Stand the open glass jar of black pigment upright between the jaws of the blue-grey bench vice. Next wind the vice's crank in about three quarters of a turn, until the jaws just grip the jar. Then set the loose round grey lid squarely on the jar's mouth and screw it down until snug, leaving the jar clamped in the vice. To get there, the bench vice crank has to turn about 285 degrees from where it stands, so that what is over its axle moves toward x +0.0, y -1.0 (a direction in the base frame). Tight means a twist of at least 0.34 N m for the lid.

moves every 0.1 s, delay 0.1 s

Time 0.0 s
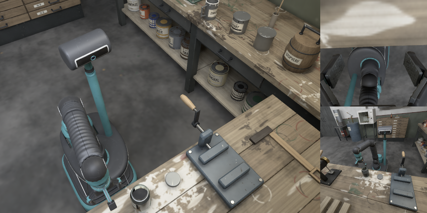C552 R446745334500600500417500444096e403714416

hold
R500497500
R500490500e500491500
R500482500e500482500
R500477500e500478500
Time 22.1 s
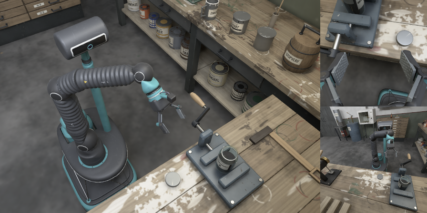C552 R511706385552570452432501427086e394698430

R488533460498494499500
R491535461498494498500
R493535463498495498500
R495531466499496498500
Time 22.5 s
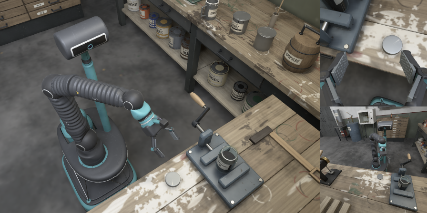C552 R506720368558568455439500421086e387699433

R496527471499496499500
R497522477499497499500
R497517482499498499500
R498511488499498500500
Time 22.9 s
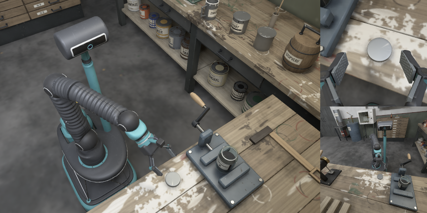C552 R505731356562566457443500418086e388699434

R499507493
R499503497
hold
hold
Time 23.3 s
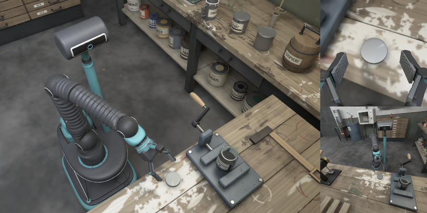C552 R504733354562566458444500417086e389698434

hold
R503503498
R506506497
R509511494
R510514493
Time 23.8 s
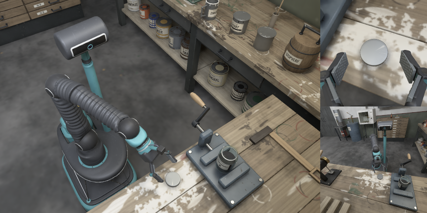C552 R506735353562566458444500417086e390698433

R510516493
R508515494500500499500
R506513496
R503510498
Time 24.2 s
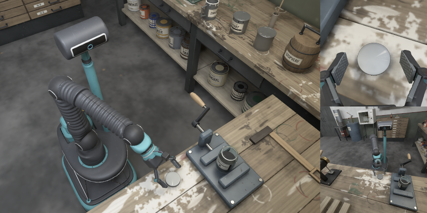C552 R510742350563566458444500417086e394698430

R502507499
R501504499
R500502500
hold
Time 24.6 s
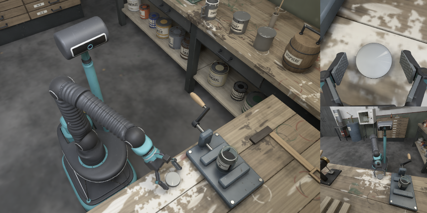C552 R511744349563565458444500417086e396698430

hold
hold
R500500500500500500464
hold
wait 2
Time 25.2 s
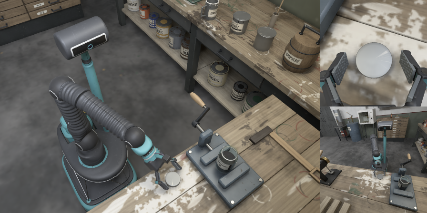C552 R510744350563565458444500417082e395698430

hold
hold
R500498500
R500493500500499500500
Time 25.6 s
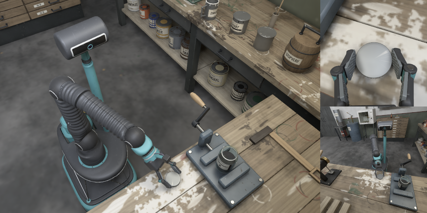C552 R511744350563565458444500417059e395698430

R500485500500497500500
R500477500500495500500
R500467500500494500500
R501459501500492500500
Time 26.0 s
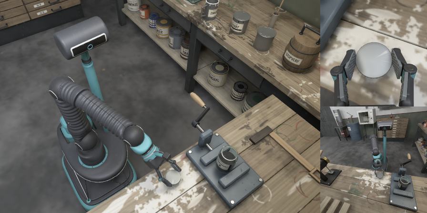C552 R511738350564566460447500415059e395698430

R504453502500490500500
R509451502500488500500
R515453503500486500500
R522457505500485500500
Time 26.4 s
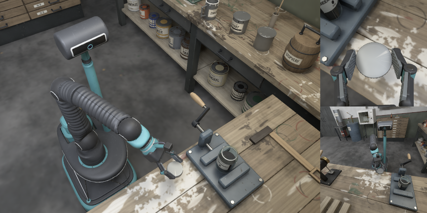C552 R512719350569566470460500408059e398698428

R531464507500484499500
R539475509500483499500
R545485510500482499500
R548492511501482499500
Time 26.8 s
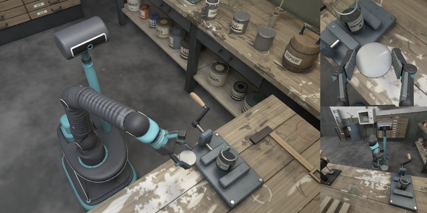C552 R525704353574566486482500402059e411700417

R550497511501483499500
R549501510500484499500
R545504510500486499500
R540506508501488499500
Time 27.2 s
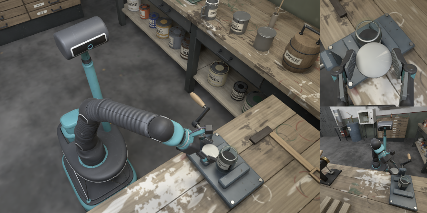C552 R545701358575566505508500400059e431707404

R533507507501490499500
R527507506500492500500
R519504504500495500500
R513504502501497500500
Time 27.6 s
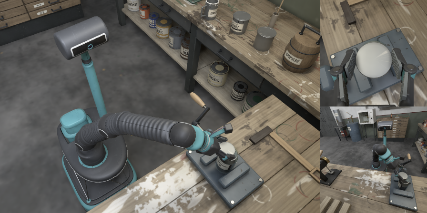C552 R559704361573566517523500403059e450720395

R507502502501498499500
hold
hold
hold
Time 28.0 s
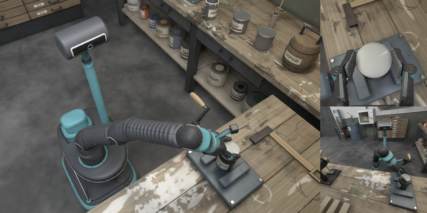C552 R563705362573565520526500403059e456725391

hold
R500501499
R499503499
R499504500
R499504501
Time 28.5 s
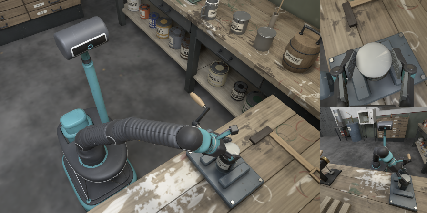C552 R563706361573565520526501403059e455724392

R500506500
R500505500
R499503500
R500502500
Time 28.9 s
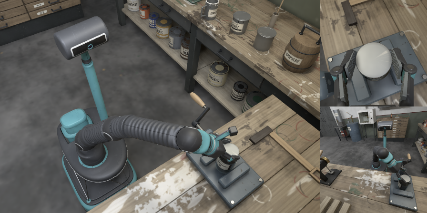C552 R563708362573565520526500403059e451721394

R500501500
R500501500
R500502500
hold
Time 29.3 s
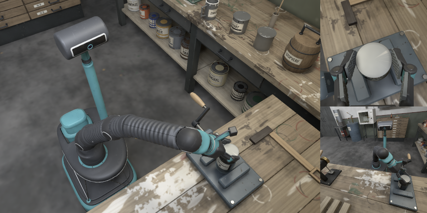C552 R563708362573565520526500403059e451720395

R500500500
hold
hold
hold
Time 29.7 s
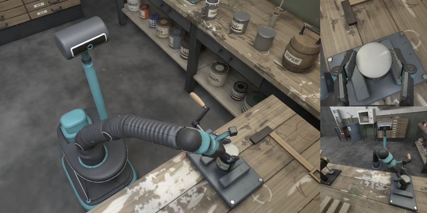C552 R563708362573565520526500403059e451720394

hold
hold
R500500500500503500500
R500501500500507500500
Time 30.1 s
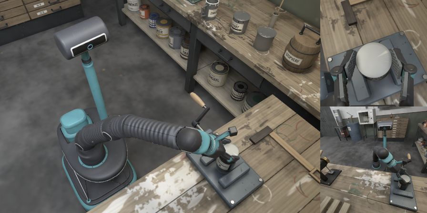C552 R563708362573565519525500403059e451720394

R499501500500513500500
R499501500500519500500
R500501500500524500500
R500501500500527501500
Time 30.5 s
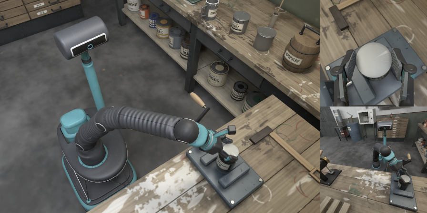C552 R563708362576565503503500400059e444714401

R500501500500528501500
R499501500500529500500
R499501500500529500500
R500501500500528501500
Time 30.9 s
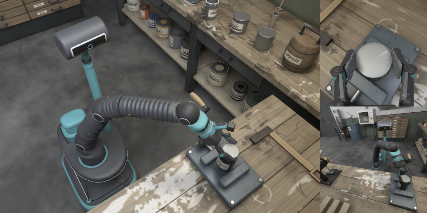C552 R563708362570565472462500407059e440709411

R500501500500528501500
R500501500500529500500
R499501500500527500500
R499501500500524500500
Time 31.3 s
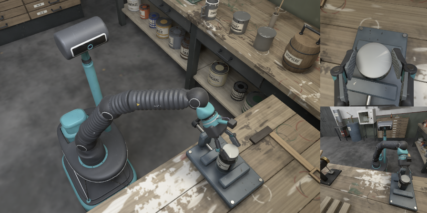C552 R563708362553565446428500430059e447712415

R500501500500520501500
R500501500500517501500
R500501499500512500500
R499501499500507500500
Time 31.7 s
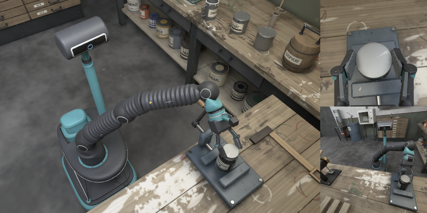C552 R563708362536565433412500452059e460721416

R499501499501504500500
hold
R500501500
R500501500500500501500
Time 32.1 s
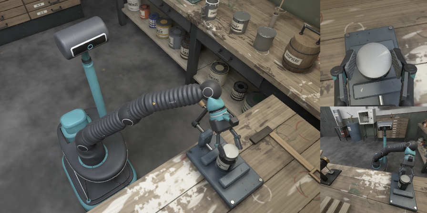C552 R563708362534565432410501456059e465725416

hold
hold
R499501500500500500517
hold
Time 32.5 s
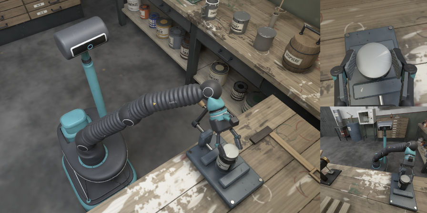C552 R563708362533565432410501456059e466726416

R499501500500500501500
hold
hold
hold
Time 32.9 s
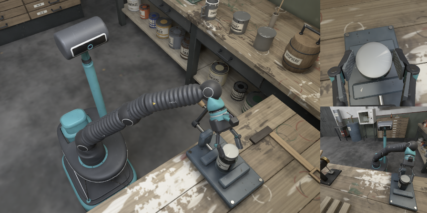C552 R563709362533566432410500456072e465725416

R500499500500499500500
R500499500500496500500
R500499499500491500500
R499499499499482499500
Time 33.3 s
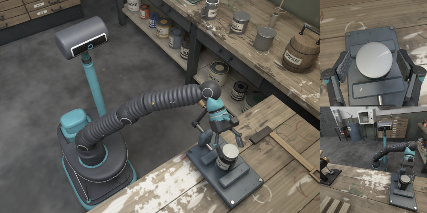C552 R563709362536566433412500452077e464724416

R499500500499473499500
R497499501499467499500
R499500501500464498500
R499499500500462498500
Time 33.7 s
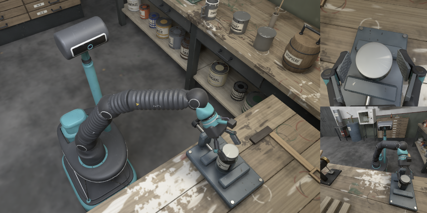C552 R563709362560564452438499422077e445711415

R499499499500462498500
R499500499500462497500
R499499499500462497500
R500499499500463497500
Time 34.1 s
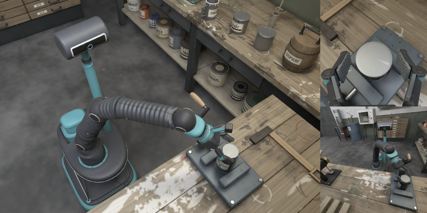C552 R562709362578562490488500401077e437708409

R501499499501465497500
R500499499501469498500
R500500499501475498500
R500500500501482499500
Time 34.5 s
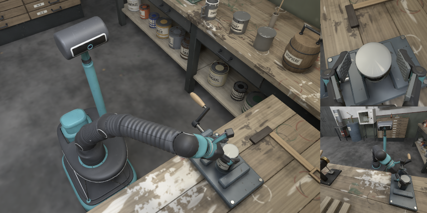C552 R562709361575560527534500406077e447717395

R500500500501489499500
R500501500500494499500
hold
hold
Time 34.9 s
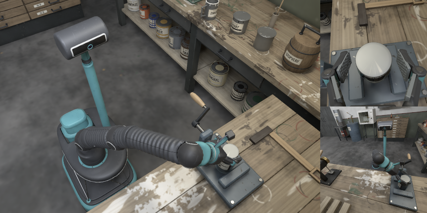C552 R562709361572559538547499412077e455728387

R500500500501500500474
hold
hold
hold
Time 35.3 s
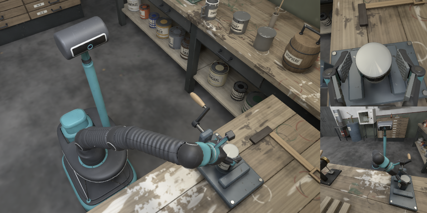C552 R562709361572558538547500412069e455728386

hold
hold
hold
R500500500500503500500
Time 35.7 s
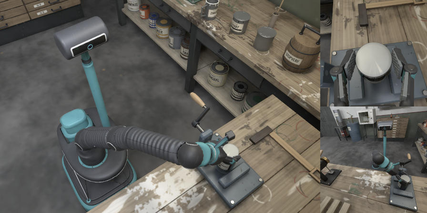C552 R562709361572558538547500412060e456728386

R500500500500507500500
R500500500499513500500
R500500500499518500500
R500501500500523500500
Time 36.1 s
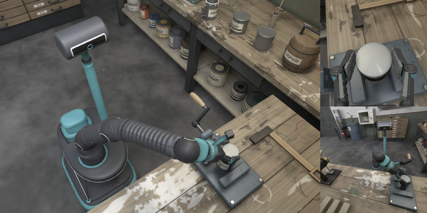C552 R563709361576558528534500406060e449720392

R500501500500527501500
R499501500500528501500
R499501500500527501500
R499501500500527501500
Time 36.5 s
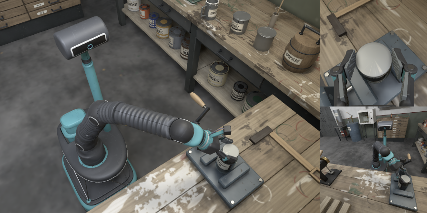C552 R563709362581559497496500400060e437709406

R500501501500528501500
R500501501500528501500
R500501501500527501500
R500501500500527500500
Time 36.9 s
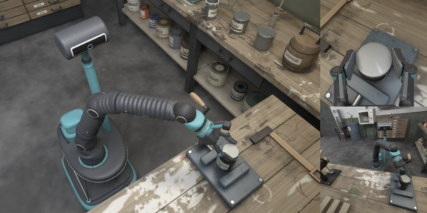C552 R563709362573559465457500410060e435707414

R500501500500528500500
R500501500500528501500
R500501500500528501500
R500501500500526500500
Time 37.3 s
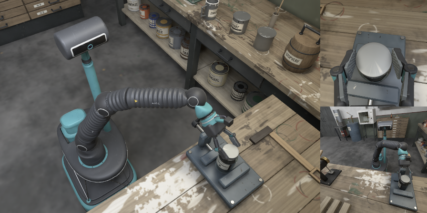C552 R563709362554559439425500434060e442710418

R500501500500524500500
R500500499500520500500
R500500499500516500500
R500500499500511500500
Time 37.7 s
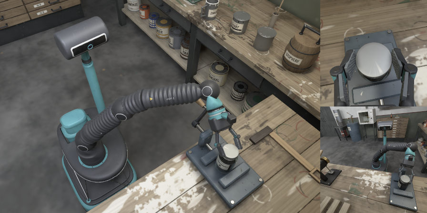C552 R563709362532559426408500461060e458719419

R500501500500507500500
R499501500500504500500
hold
hold
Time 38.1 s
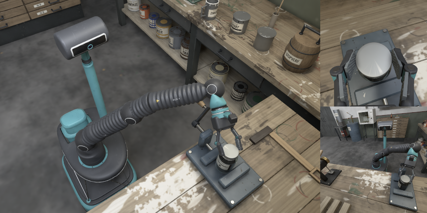C552 R563709362525559423405500469060e467727419

R500500500500500500500
hold
hold
hold
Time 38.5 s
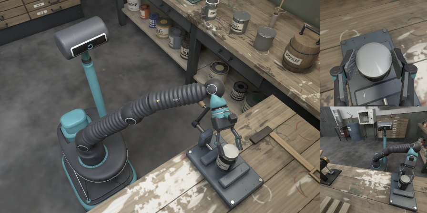C552 R563709362525559423405500469060e468727419

R500500500500500500516
hold
hold
hold
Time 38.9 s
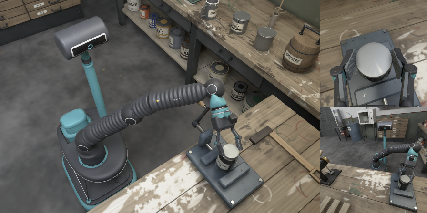C552 R563709362525559423405500469060e468727419

hold
hold
hold
R499499499500496500500
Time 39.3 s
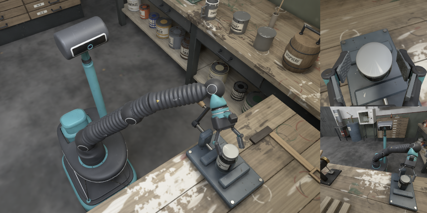C552 R563709362525559423405500469076e468727419

R499500499500491500500
R498499499500483500500
R500501500500475500500
R498499500501468500500
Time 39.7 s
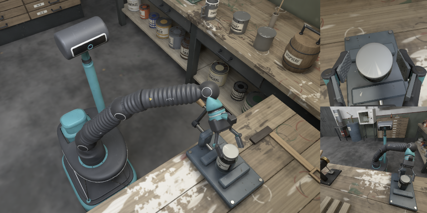C552 R563709362539559429412499452076e457719419

R498500500501463500500
R498499500501462500500
R499499500501464500500
R500499500500465499500
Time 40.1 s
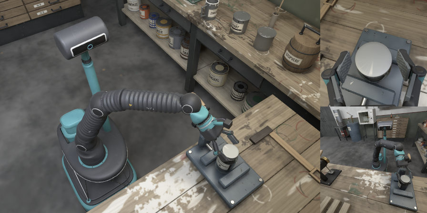C552 R562709362568560457447499415076e438708416

R499499499500465499500
R499498499501465499500
R500499499501463499500
R501499499500462499500
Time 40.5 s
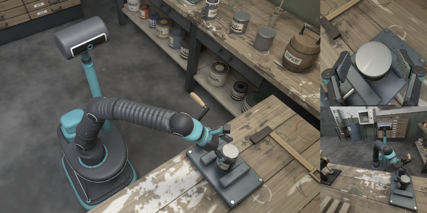C552 R562709362580559496495500400076e435708409

R501499499500466499500
R501499500500472500500
R500499500501479500500
R500501500501486500500
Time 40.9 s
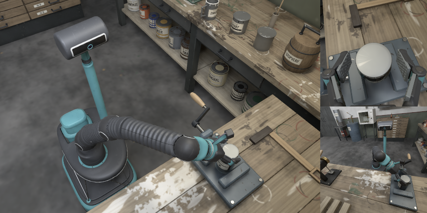C552 R563709361574559531539500408076e448719393

hold
hold
R499500500500499500500
hold
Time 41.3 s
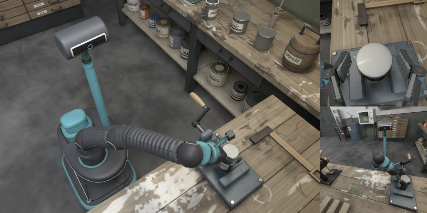C552 R562709362572559538546500411076e455727387

hold
R500500500500500500474
R500500500
hold
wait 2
